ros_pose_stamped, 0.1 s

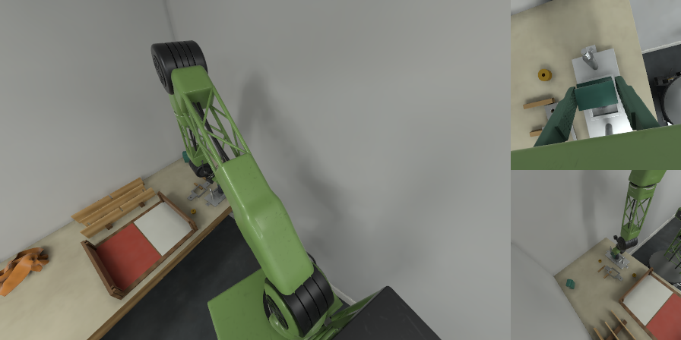R 755 -35 83, 17 -43 -89, -93 -38 0, 59. Camera 12 154 882, 63 -36 -69, -50 -87 0
pose: {position: {x: 0.7546, y: -0.0353, z: 0.0832}, orientation: {x: 0.806, y: -0.543, z: 0.196, w: 0.133}}
gripper: {position: 0.0590}

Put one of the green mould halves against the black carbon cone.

pose: {position: {x: 0.7546, y: -0.0353, z: 0.0847}, orientation: {x: 0.806, y: -0.543, z: 0.196, w: 0.134}}
gripper: {position: 0.0624}
